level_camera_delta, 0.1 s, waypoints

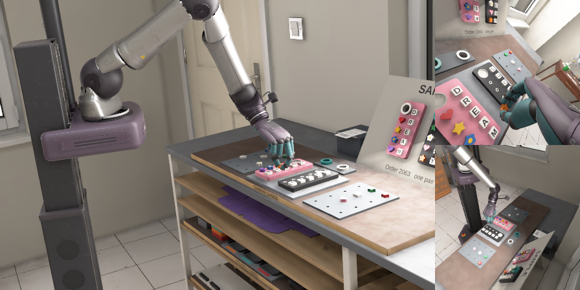R 128 557 1605, 0 100 0, 71 0 -70, 10, tips 15 33 124, 23 58 125, 6 59 126, -10 43 56, -22 42 51. Base. Camera 639, -3 29 96, 99 10 0

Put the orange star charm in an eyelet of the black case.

R500513456500501500490t501509498i500497499m500495498r500500500l501499500 B500500500
